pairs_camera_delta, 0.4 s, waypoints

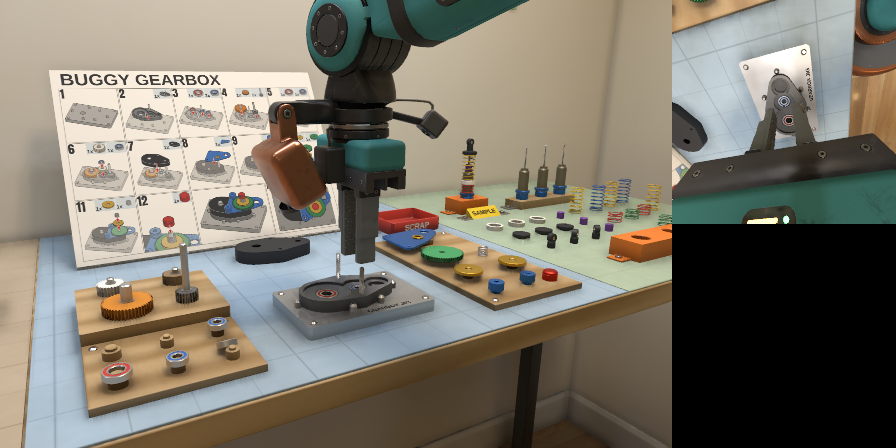R 24 26 578, 0 97 26, 46 23 -86, 23. Camera 1044, 0 -97 -26

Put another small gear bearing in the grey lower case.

position x=-48 y=-27 z=-54 rotation rx=+0.1 ry=-0.7 rz=-0.3 grip=+3
